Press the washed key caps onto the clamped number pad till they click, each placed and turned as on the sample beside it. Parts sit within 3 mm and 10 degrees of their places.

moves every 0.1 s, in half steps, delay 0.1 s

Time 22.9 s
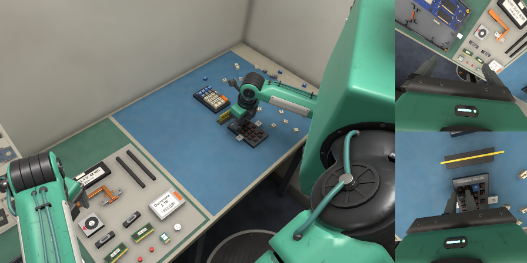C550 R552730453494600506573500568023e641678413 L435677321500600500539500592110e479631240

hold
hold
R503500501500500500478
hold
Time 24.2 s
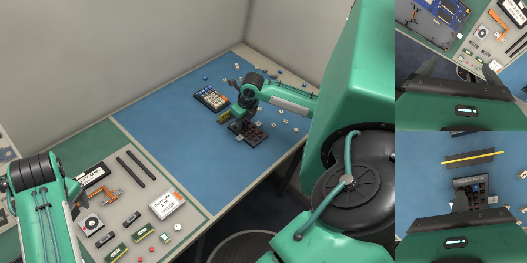C550 R552730453494600507573500568000e641678413 L435677321500600500539500592110e479631240

hold
hold
R502530499
hold
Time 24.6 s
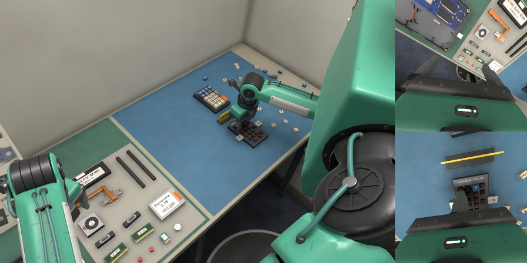C550 R552730453494600507573499568000e640678413 L435677321500600500539500592110e479631241

R502528499
R502512499
R502494499
R502480499
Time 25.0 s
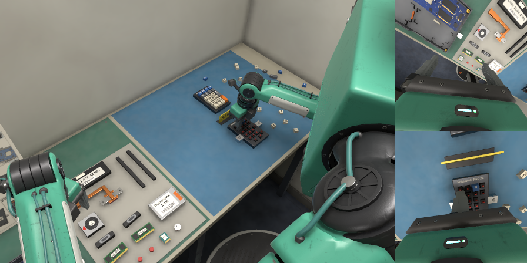C550 R552730453495600506573499568000e640678413 L435678321500600500539500592110e479631241

R503468501501502502500
R509460510503506501500
R518452522503512503530
R532458544506522504500
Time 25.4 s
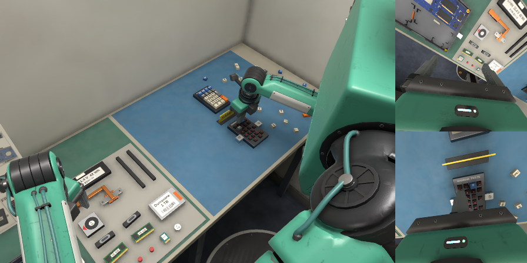C550 R553723454494600508575499566002e641678413 L435677321500600500539500592110e479631240

R543470568506530506500
R557486589508534506500
R566496603510536505500
R572500609510538505500
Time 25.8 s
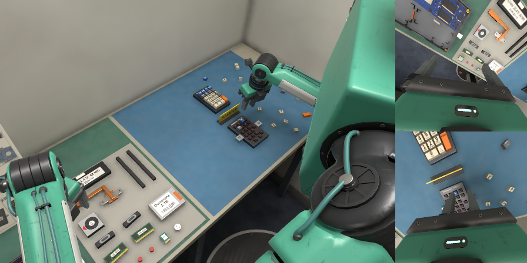C550 R563718469492599514588500548030e645677413 L435677321500600500539500592110e479631240

R573500613512538504500
R572500611511538503500
R572500611511538503500
R572500611513536502500
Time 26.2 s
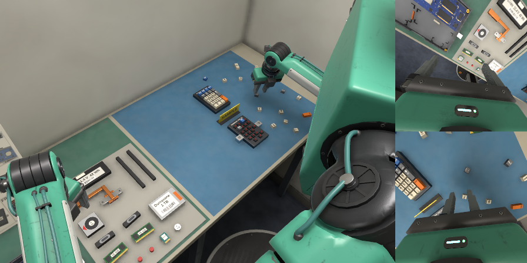C550 R578718493495597523598500522030e647675415 L435677321500600500539500592110e479631240

R572500611513536500500
R572500611512538498500
R571500611512536498500
R570498610510528499500
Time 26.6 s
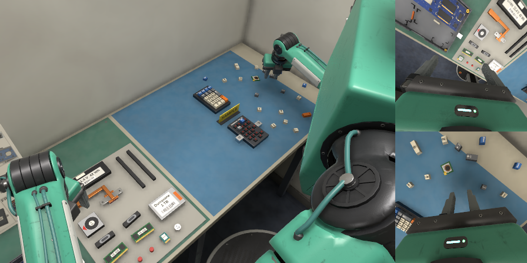C550 R593718517502595532600500494030e644676421 L435677321500600500539500592110e479631240

R570500610508520499500
R568504604504512499500
R563514595
R550532576
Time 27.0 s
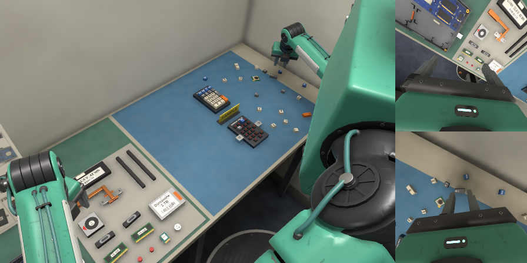C550 R607718540506593535598500481030e642673433 L435677322500600500539500592110e479631240

R537546555
R520542529
R508530512
R503514501
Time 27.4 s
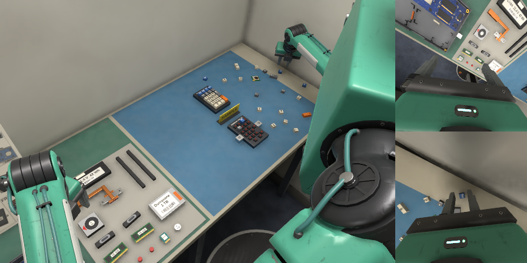C550 R614727550506593535598500481030e640670442 L435677322500600500539500592110e479631240

hold
hold
R501500497
hold
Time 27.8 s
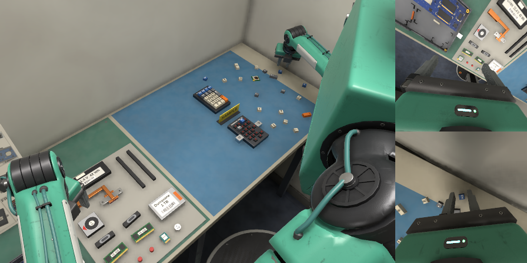C550 R614728550507593535598500482030e639671443 L435677322500600500539500592110e479631240

R501500497
hold
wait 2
R501508497
R501518497
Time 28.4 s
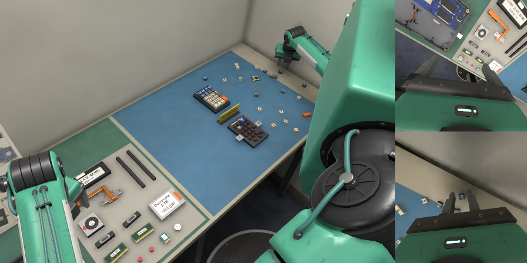C550 R614729550507593535598500482030e639671442 L435677322500600500539500592110e479631240

R499522498500502500500
R500520500
R502516499
R502510499
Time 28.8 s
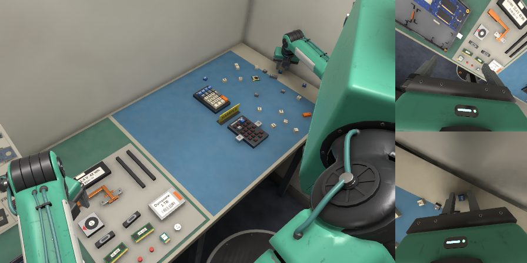C550 R614734550507593535598500481030e638671442 L435677322500600500539500592110e479631240

hold
hold
R501496497500500500470
hold
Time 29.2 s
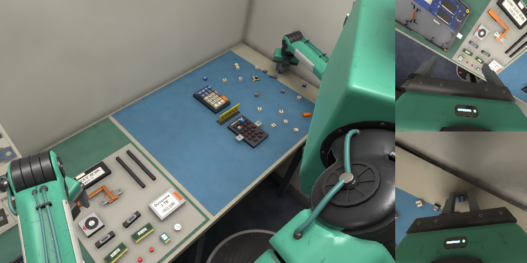C550 R614735550507593535598500481030e637671443 L435677322500600500539500592110e479631240

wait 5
R502498499
hold
R502496499
hold
hold
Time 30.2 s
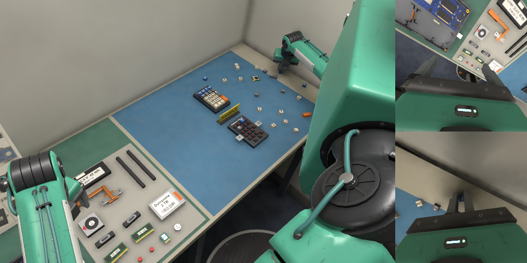C550 R614734550507593535598500481014e637671443 L435677322500600500539500592110e479631240

hold
R501482497
R499462498
R494438489
R486426477
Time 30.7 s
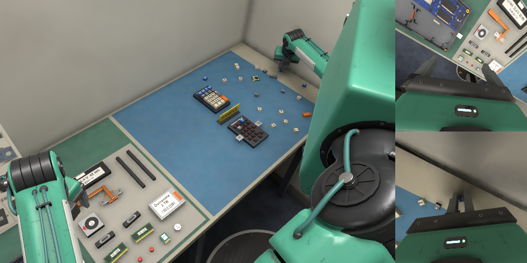C550 R614731550507593535598500481014e638671442 L435677322500600500539500592110e479631240

R472434454e518504473
R457450432500498500500e514512460
R443474409500492500500e508518442
R433492398500482500500e510518434
